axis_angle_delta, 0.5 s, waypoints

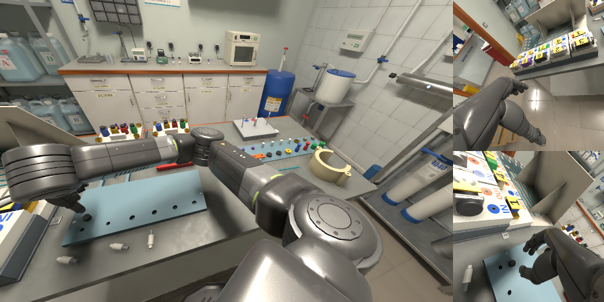R 498 28 88, 3 0 -100, 99 13 3, 29, tips 15 25 124, 24 68 126, 7 69 125, -10 40 66, -21 39 60. L 261 524 329, 0 0 -100, -100 0 0, 96, tips 15 12 123, 21 -106 124, 4 -106 125, -13 -107 122, -28 -104 102. Base. Head -48 38. Camera 100 -61 473, 46 -59 -66, -74 -67 8

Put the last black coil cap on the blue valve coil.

right position: -0.3 0.7 -3.9; rotation: 0.93 -0.08 0.36 0.2; gripper: 2.9; thumb: 0.0 0.0 0.0; index: 0.0 0.1 0.0; ring: 0.0 0.0 0.0; little: 0.0 0.0 0.0
left position: 0.0 0.0 0.0; rotation: 0.63 0.75 -0.21 0.1
base: 0.0 0.0 0.0
